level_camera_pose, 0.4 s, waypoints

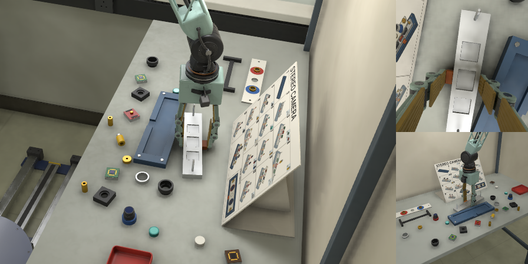R 71 1019 1101, 0 100 0, -100 0 0, 71. Base. Camera 1851, 5 67 74, 100 -8 0
R518755525500600500400500500071 B500500500

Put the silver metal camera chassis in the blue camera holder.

R518751525500600500400500500062
